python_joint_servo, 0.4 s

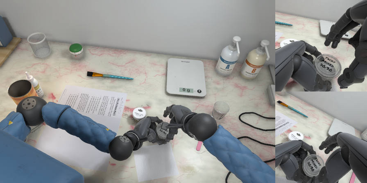R joints -19 104 53 129 87 -59 57, 543 -276 75, -4 26 -97, 100 7 -2, 78, tips 17 -1 123, 28 94 125, 6 94 125, -13 40 67. L joints 113 -12 -96 96 36 -77 152, 543 -255 16, 17 -70 -69, -96 -29 5, 33, tips 17 -13 123, 27 -81 125, 6 -44 75, -13 -40 67. Torso joints 95. Camera 144 -231 759, 61 10 -78, 17 -99 0
right.servo_j([-0.326, 1.819, 0.927, 2.260, 1.520, -1.024, 0.987])
right.gripper.move(0.078)
right.move_thumb(0.017, -0.001, 0.123)
right.move_index(0.028, 0.094, 0.125)
right.move_middle(0.006, 0.094, 0.125)
right.move_ring(-0.013, 0.040, 0.067)
left.servo_j([1.969, -0.209, -1.679, 1.667, 0.629, -1.342, 2.646])
left.gripper.move(0.033)
left.move_thumb(0.017, -0.013, 0.123)
left.move_index(0.027, -0.081, 0.125)
left.move_middle(0.006, -0.044, 0.075)
left.move_ring(-0.013, -0.040, 0.067)
torso.move(0.095)

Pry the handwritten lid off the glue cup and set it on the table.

right.servo_j([-0.367, 1.825, 0.896, 2.289, 1.442, -0.977, 1.039])
right.gripper.move(0.079)
right.move_middle(0.006, 0.095, 0.125)
right.move_ring(-0.013, 0.041, 0.066)
left.servo_j([1.947, -0.209, -1.666, 1.661, 0.613, -1.350, 2.629])
left.gripper.move(0.015)
left.move_thumb(0.017, -0.018, 0.123)
left.move_index(0.026, -0.072, 0.125)
